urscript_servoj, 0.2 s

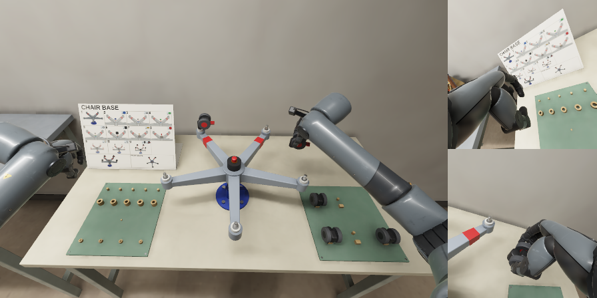R joints 23 53 -17 100 32 -75 61, 642 -380 245, 8 15 -99, 86 -51 0, 42, tips 18 16 124, 26 75 125, 6 75 125, -14 43 56. L joints 19 58 -17 112 38 -76 44, 603 348 261, 1 0 -100, -98 -17 -1, 10, tips 18 -28 108, 26 -65 109, 6 -43 75, -13 -41 67. Torso joints 681. Base. Head -10 43. Camera 132 -15 715, 72 -13 -68, -17 -98 0
servoj([0.3933, 0.9302, -0.3020, 1.7539, 0.5658, -1.3128, 1.0565]) # right
rq_move(142) # right
set_thumb([0.018, 0.016, 0.124]) # right
set_index([0.026, 0.075, 0.125]) # right
set_middle([0.006, 0.075, 0.125]) # right
set_ring([-0.014, 0.043, 0.056]) # right
servoj([0.3274, 1.0198, -0.2891, 1.9476, 0.6680, -1.3231, 0.7616]) # left
rq_move(228) # left
set_thumb([0.018, -0.028, 0.108]) # left
set_index([0.026, -0.065, 0.109]) # left
set_middle([0.006, -0.043, 0.075]) # left
set_ring([-0.013, -0.041, 0.067]) # left
set_torso([0.681])
set_base([0.000, 0.000, 0.0000])
set_head([-0.1751, 0.7505])

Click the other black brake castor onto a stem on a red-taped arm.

servoj([0.4885, 0.9213, -0.3302, 1.6625, 0.6661, -1.2460, 0.8816]) # right
rq_move(182) # right
set_thumb([0.022, 0.054, 0.111]) # right
set_index([0.024, 0.055, 0.120]) # right
set_middle([0.006, 0.056, 0.118]) # right
set_ring([-0.013, 0.043, 0.056]) # right
servoj([0.3268, 1.0199, -0.2883, 1.9480, 0.6691, -1.3230, 0.7613]) # left
rq_move(227) # left
set_thumb([0.018, -0.027, 0.108]) # left
set_ring([-0.013, -0.041, 0.066]) # left
set_base([0.000, 0.000, -0.0003])
